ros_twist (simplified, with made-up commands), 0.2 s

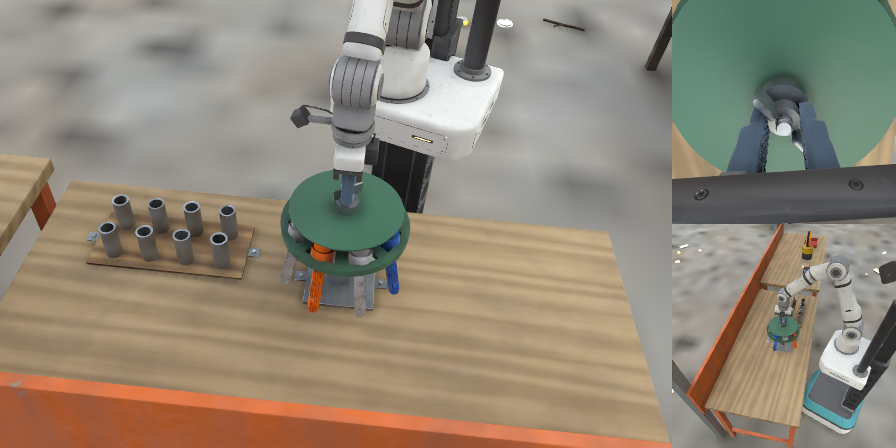R 503 71 250, 0 0 -100, -95 -30 0, 23. Base. Camera 1255 348 992, -65 -25 -72, -41 91 4

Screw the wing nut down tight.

twist: {linear: {x: 0.000, y: -0.001, z: 0.003}, angular: {x: 0.01, y: 0.00, z: -2.00}}
gripper: {position: 0.013}
cmd_vel: {linear: {x: 0.000, y: 0.000}, angular: {z: 0.00}}
